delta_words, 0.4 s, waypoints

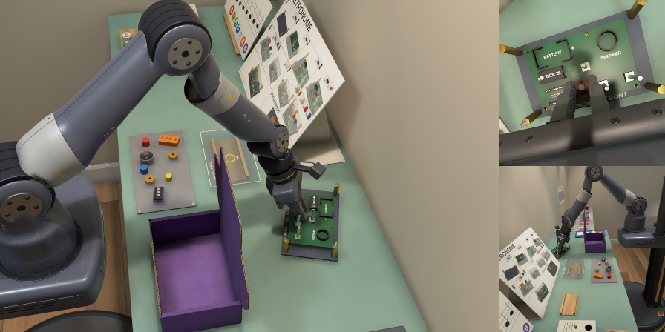R 143 1013 853, 38 92 -5, -13 0 -99, 21. Base. Camera 1054, 2 71 70, 100 -3 0

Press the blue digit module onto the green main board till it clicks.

R left 27 up 41 away 28 tipaway 0 open 31 B500500500
